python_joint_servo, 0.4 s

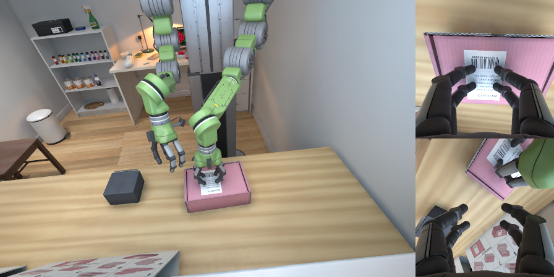R joints 1 -17 62 65 40 -117 -4, 535 -200 193, 24 1 -97, 71 68 18, 60, tips 19 -38 146, 18 38 147, -18 38 147, -18 -38 146. L joints -30 22 41 19 30 -96 -28, 538 -68 91, 1 -2 -100, -5 100 -2, 32, tips 18 24 147, 18 -24 146, -18 -24 146, -18 24 146. Torso joints 780. Base. Camera 1017 -51 683, -77 -1 -64, 6 99 -9
right.servo_j([0.011, -0.301, 1.076, 1.133, 0.699, -2.045, -0.066])
right.gripper.move(0.060)
right.move_thumb(0.019, -0.038, 0.146)
right.move_index(0.018, 0.038, 0.147)
right.move_middle(-0.018, 0.038, 0.147)
right.move_ring(-0.018, -0.038, 0.146)
left.servo_j([-0.518, 0.380, 0.710, 0.333, 0.525, -1.684, -0.492])
left.gripper.move(0.032)
left.move_thumb(0.018, 0.024, 0.147)
left.move_index(0.018, -0.024, 0.146)
left.move_middle(-0.018, -0.024, 0.146)
left.move_ring(-0.018, 0.024, 0.146)
torso.move(0.780)
base.move(0.000, 0.000, 0.000)

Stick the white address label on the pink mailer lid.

right.servo_j([0.010, -0.304, 1.077, 1.135, 0.699, -2.046, -0.065])
right.move_index(0.018, 0.038, 0.146)
right.move_middle(-0.018, 0.038, 0.146)
right.move_ring(-0.018, -0.039, 0.146)
left.servo_j([-0.522, 0.334, 0.771, 0.343, 0.546, -1.721, -0.475])
left.move_ring(-0.018, 0.025, 0.147)
